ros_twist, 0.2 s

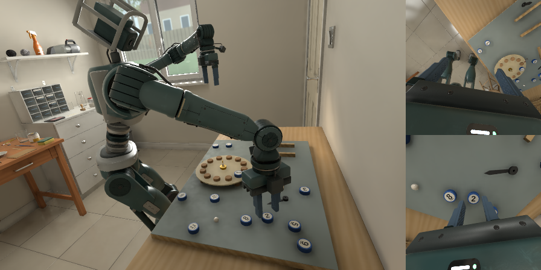R 300 -633 54, 0 -1 -100, 100 -2 0, 39. L 410 -76 325, 0 0 -100, 0 -100 0, 110. Base. Camera 30 -1015 453, 29 89 -36, 93 -35 -13

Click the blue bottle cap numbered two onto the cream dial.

right_twist: {linear: {x: 0.000, y: 0.005, z: -0.055}, angular: {x: 0.00, y: 0.00, z: 0.00}}
right_gripper: {position: 0.039}
left_twist: {linear: {x: 0.000, y: 0.000, z: 0.000}, angular: {x: 0.00, y: 0.00, z: 0.00}}
left_gripper: {position: 0.110}
cmd_vel: {linear: {x: 0.000, y: 0.000}, angular: {z: 0.00}}
